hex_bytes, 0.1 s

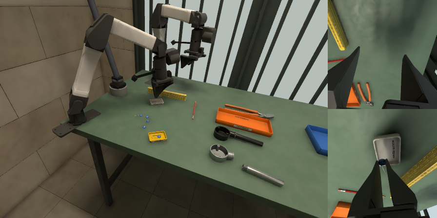R -19 415 749, 16 99 6, -35 0 94, 13. L 146 313 954, 0 100 0, 60 0 80, 75. Camera 1272, 3 55 83, 100 -6 0

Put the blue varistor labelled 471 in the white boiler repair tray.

8088298228057F684ADA8800800800800800800000
